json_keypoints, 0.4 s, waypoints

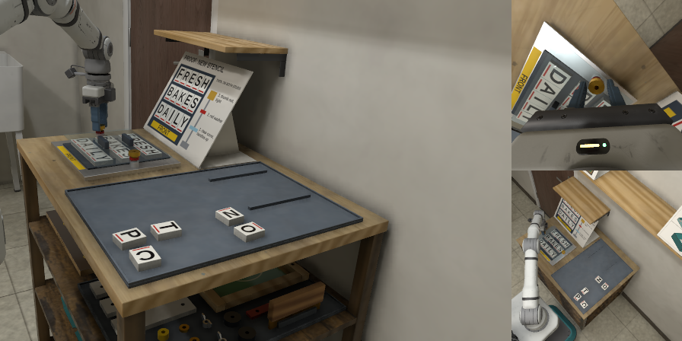R 544 538 58, 0 0 -100, 71 70 0, 38. Base. Camera 72 -747 434, 61 71 -35, 78 -62 9
{"arm": {"points": [543.6, 538.6, 178.3, 523.0, 518.1, 58.3, 564.4, 558.7, 58.3]}, "base": [0.0, 0.0, 0.000]}

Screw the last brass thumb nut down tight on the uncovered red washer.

{"arm": {"points": [543.7, 539.3, 178.3, 547.9, 510.2, 58.4, 539.8, 567.6, 58.2]}}
